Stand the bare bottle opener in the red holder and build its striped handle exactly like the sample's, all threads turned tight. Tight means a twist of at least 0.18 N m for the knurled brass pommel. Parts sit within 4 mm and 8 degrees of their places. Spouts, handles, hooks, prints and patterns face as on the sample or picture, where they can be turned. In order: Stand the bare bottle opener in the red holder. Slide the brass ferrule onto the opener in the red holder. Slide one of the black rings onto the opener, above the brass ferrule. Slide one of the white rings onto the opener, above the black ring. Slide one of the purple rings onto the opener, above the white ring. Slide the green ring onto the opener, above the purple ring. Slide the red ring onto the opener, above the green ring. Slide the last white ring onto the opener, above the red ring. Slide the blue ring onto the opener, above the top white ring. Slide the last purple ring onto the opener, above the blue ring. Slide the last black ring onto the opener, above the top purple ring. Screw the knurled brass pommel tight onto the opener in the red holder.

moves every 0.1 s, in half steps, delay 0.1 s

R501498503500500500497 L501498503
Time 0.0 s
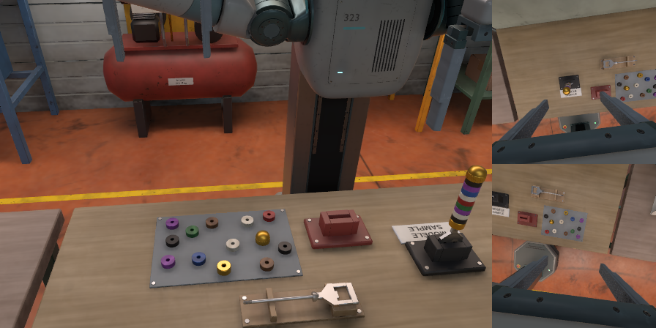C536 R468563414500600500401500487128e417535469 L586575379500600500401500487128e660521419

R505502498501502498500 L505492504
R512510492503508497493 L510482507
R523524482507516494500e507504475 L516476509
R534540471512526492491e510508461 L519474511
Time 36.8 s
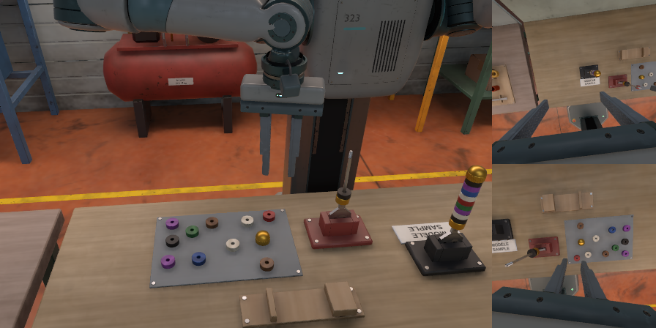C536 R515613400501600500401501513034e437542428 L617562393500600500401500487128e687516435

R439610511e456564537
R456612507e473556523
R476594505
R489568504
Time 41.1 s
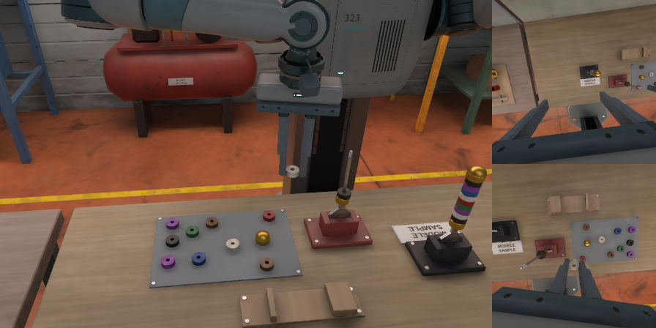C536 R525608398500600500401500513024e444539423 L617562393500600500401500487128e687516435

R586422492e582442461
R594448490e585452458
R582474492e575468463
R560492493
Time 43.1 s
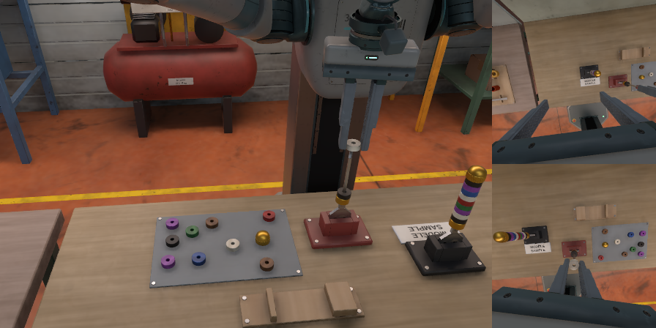C536 R547595395500600500401500513024e464527412 L617562393500600500401500487128e687516435

R501510503
hold
hold
hold
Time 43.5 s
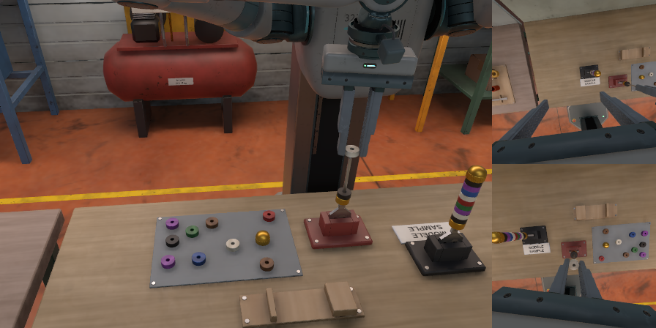C536 R547598395500600500401500513024e464528412 L617562393500600500401500487128e687516435

R501508503
R501522503
R499546502
R499568502e499532487
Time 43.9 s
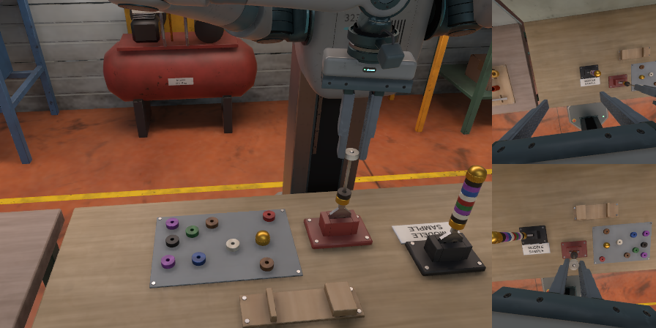C536 R547600395500600500401500513024e464529411 L617562393500600500401500487128e687516435

R498586504
R499594502
R499578502
R499548502500500500510
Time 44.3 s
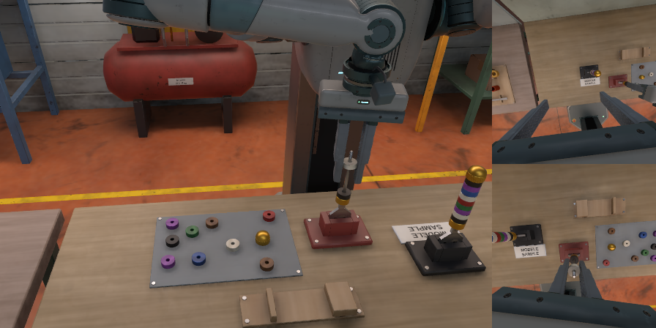C536 R547614395500600500401500513024e464535409 L617562393500600500401500487128e687516435

R500520504
hold
hold
hold
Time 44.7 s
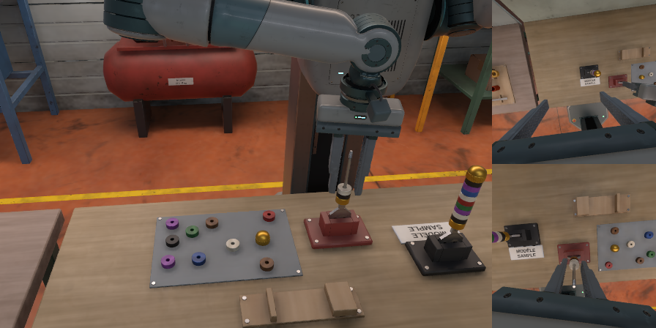C536 R547618395500600500401500513034e464539408 L617562393500600500401500487128e687516435

hold
R500484500
R501462503
R502428501e501462513
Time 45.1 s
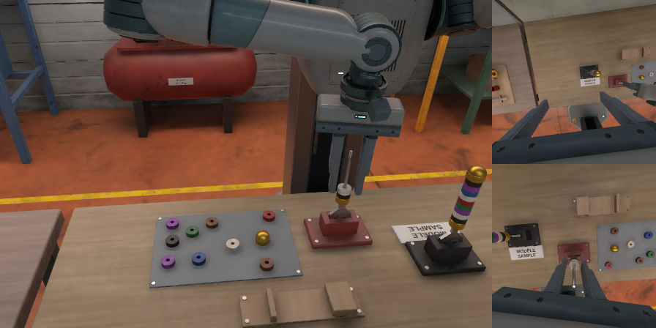C536 R547617395500600500401500513034e464539408 L617562393500600500401500487128e687516435

R501400503e500448520
R499378502e500438524
R492380503e497444527
R461426505
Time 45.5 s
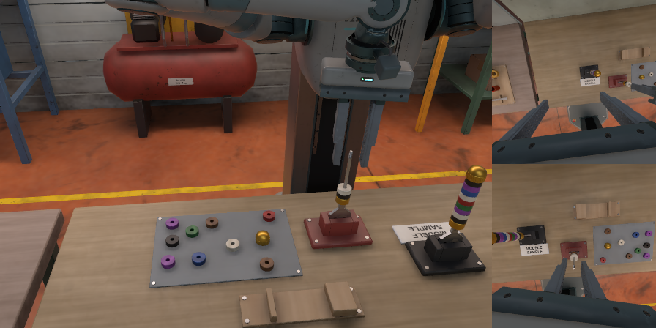C536 R547600395500600500401500513034e464531411 L617562393500600500401500487128e687516435

R423484506
R395532507500500500500
R383554508e402556551
R383560508e401562557
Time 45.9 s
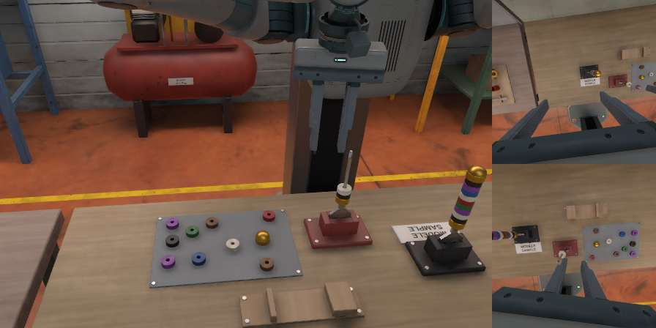C536 R534597396500600500401500513034e454530418 L617562393500600500401500487128e687516435

R385562509e408560562
R387562510e415564566
R387562510e419562572
R385562509e423562578
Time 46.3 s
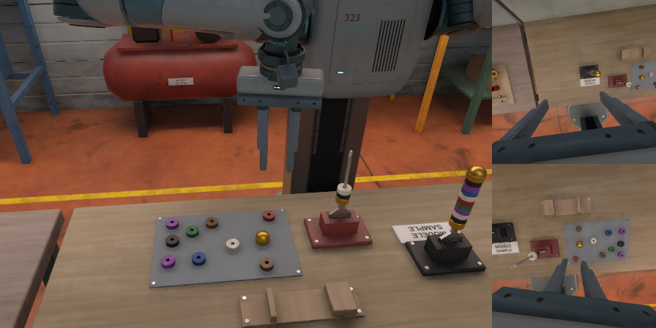C536 R513608397501600500401501513034e437541429 L617562393500600500401500487128e688516435

R385562509
R386562507
R388562508
R388562508
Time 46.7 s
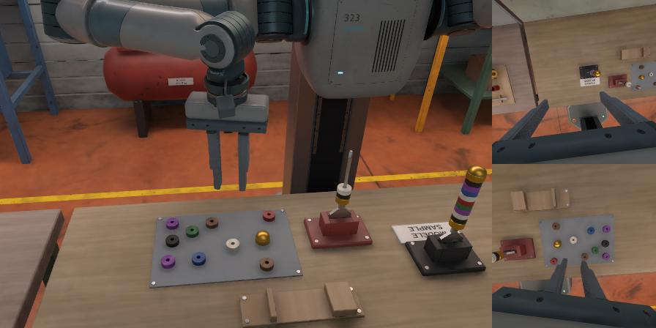C536 R493620398501600500401501513034e423552444 L617562393500600500401500487128e688516435

R388562508
R392564508
R403566508
R431560507
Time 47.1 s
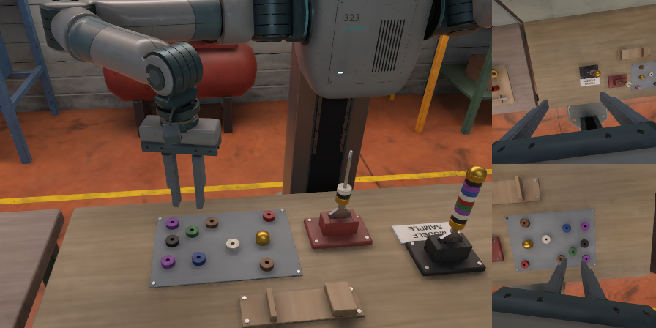C536 R473631399501600500401501513034e415562459 L617562393500600500401500487128e688516435

R462548503
R486528503
hold
hold
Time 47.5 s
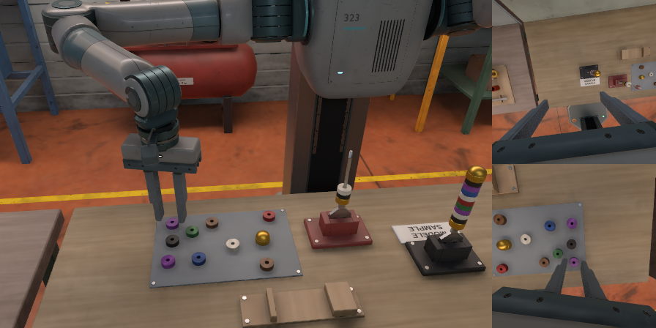C536 R466640400500600500401500513034e412566466 L617562393500600500401500487128e688516435

hold
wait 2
R504496502
hold
R504496502
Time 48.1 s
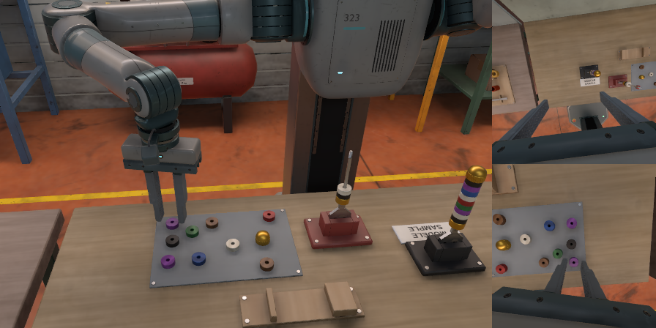C536 R466640400500600500401500513034e412566466 L617562393500600500401500487128e688516435

hold
hold
R502510501
R502522501
R501524503
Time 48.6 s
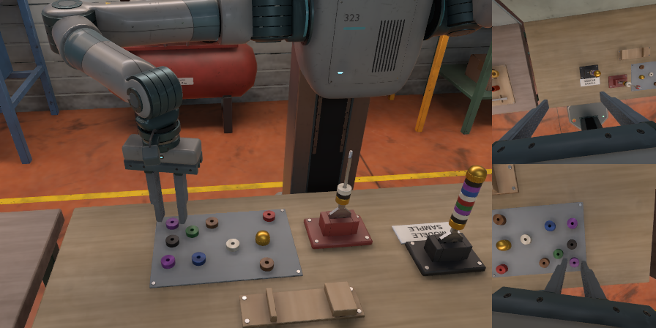C536 R466641400500600500401500513034e413566466 L617562393500600500401500487128e688516435

R501516503
hold
hold
hold
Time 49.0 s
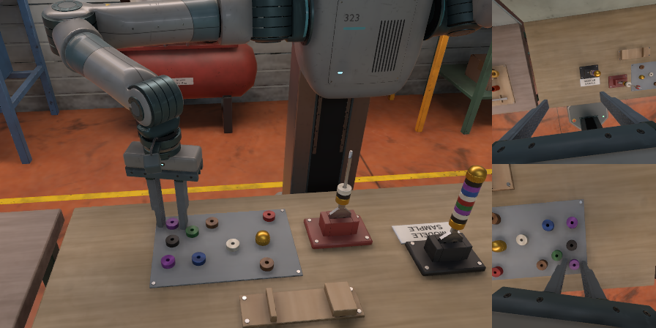C536 R466644400500600500401500513034e413567465 L617562393500600500401500487128e688516435

R502498501499500502486
hold
hold
hold
hold
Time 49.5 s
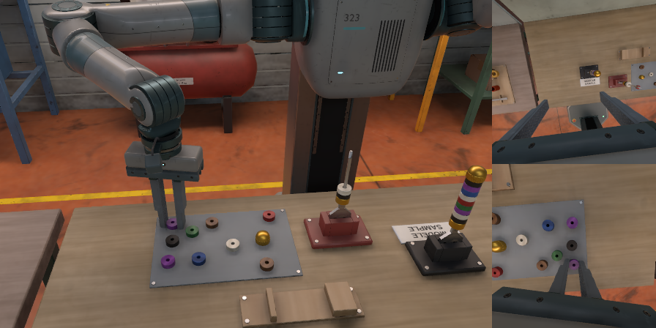C536 R466644400500600500401500513024e413567465 L617562393500600500401500487128e688516435

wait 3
R499498502
hold
hold
R501500503
hold
hold
R504484502
R510466502
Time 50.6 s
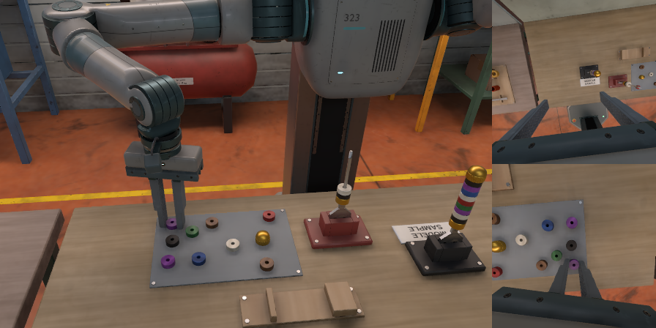C536 R466644400500600500401500513024e413567465 L617562393500600500401500487128e688516435

R535442500
R564426499e517468455
R589420497500500500500e526454435
R602422496
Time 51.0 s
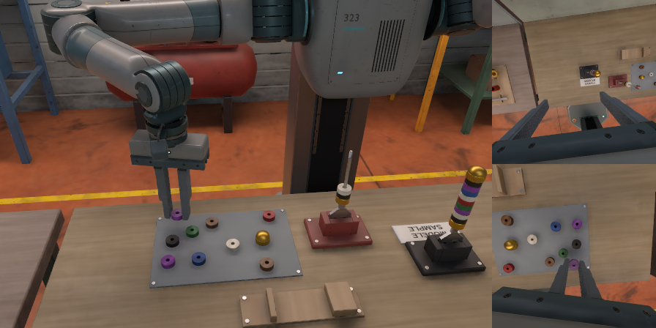C536 R471636400500600500401500513024e414565462 L617562393500600500401500487128e688516435

R608426497
R612428498
R613426496
R613428496
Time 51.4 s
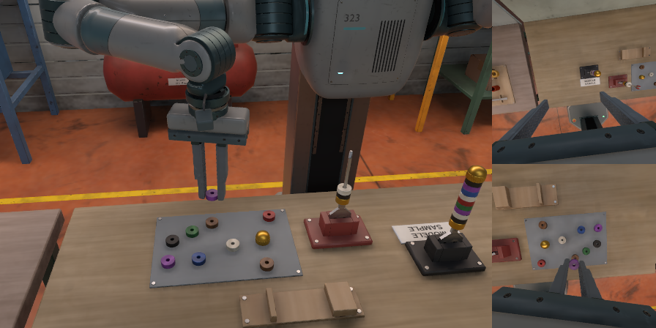C536 R489623398499600499401499513024e420555448 L617562393500600500401500487128e687516435

R613428496e569438416
R613428496e575432421
R613426496e579430427
R613428496e584432432
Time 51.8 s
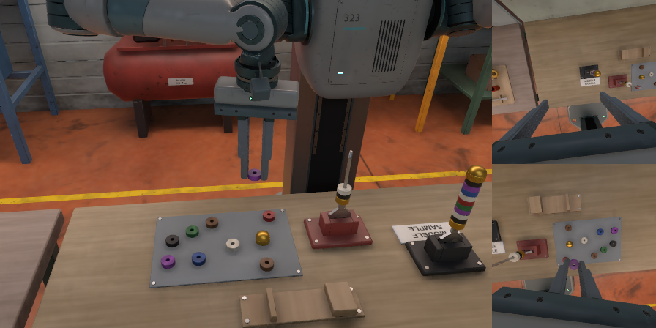C536 R509610397499600500401499513024e432545433 L617562393500600500401500487128e687516435

R613428496
R613432496
R615446497
R613464496e597456446
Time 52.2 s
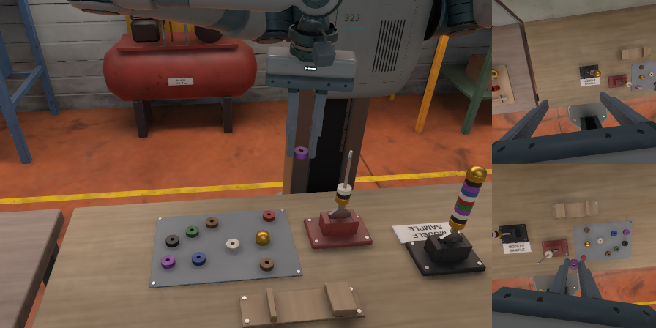C536 R528598396499600500401499513024e448533422 L617562393500600500401500487128e687516435

R595484497
R568496499
R537502501
hold
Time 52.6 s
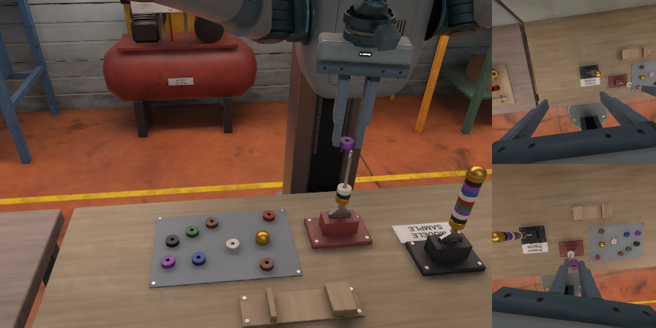C536 R545594395499600500401499513024e463526413 L617562393500600500401500487128e687516435

hold
hold
hold
R499506502
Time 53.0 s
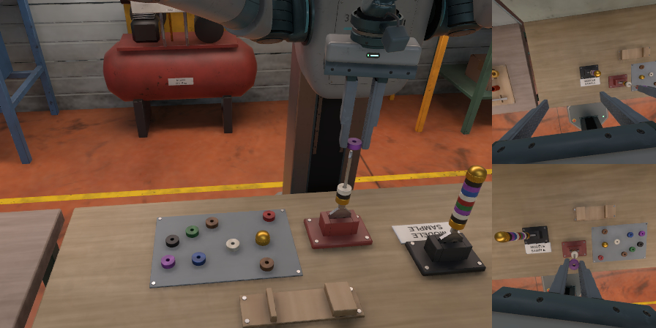C536 R547594395500600500401500513024e464526412 L617562393500600500401500487128e687516435

R498514504
R498518504
R498516504
R501510503
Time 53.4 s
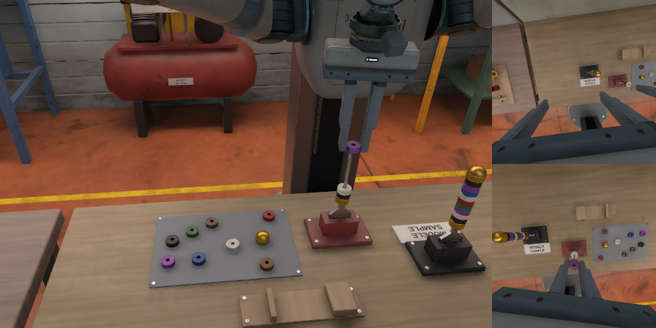C536 R547596395500600500401500513024e464527412 L617562393500600500401500487128e687516435

R501504503
hold
hold
R501514503
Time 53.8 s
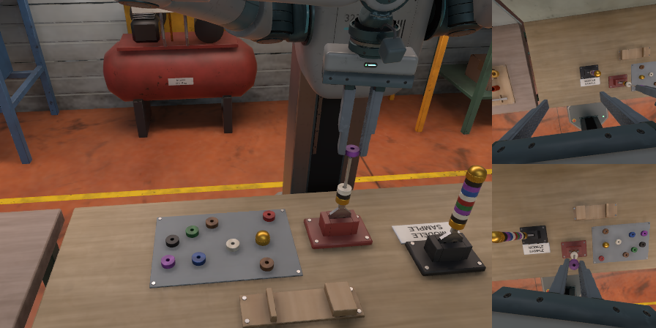C536 R547597395500600500401500513024e464528412 L617562393500600500401500487128e687516435

R501534503
R499566502e499532487
R499588502e499542482
R499594502
